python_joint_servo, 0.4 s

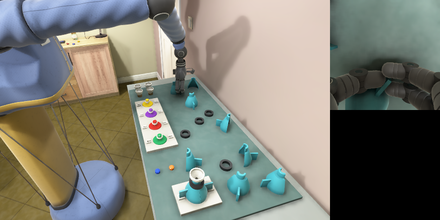R joints 97 1 -122 81 -59 11 -78, 792 127 37, 0 0 -100, -36 -93 0, 0, tips 0 -11 158, 15 5 156, -15 10 160. Torso joints 756. Base. Camera 551 -953 668, 9 81 -58, 99 -16 -6
arm.servo_j([1.685, 0.024, -2.138, 1.412, -1.027, 0.192, -1.361])
arm.gripper.move(0.000)
arm.move_thumb(0.000, -0.011, 0.158)
arm.move_index(0.015, 0.005, 0.156)
arm.move_middle(-0.015, 0.010, 0.160)
torso.move(0.756)
base.move(0.000, 0.000, 0.000)

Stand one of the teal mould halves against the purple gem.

arm.servo_j([1.745, 0.054, -2.125, 1.491, -1.050, 0.209, -1.397])
arm.gripper.move(0.001)
arm.move_thumb(0.000, -0.002, 0.152)
arm.move_index(0.015, 0.002, 0.156)
arm.move_middle(-0.015, 0.000, 0.155)
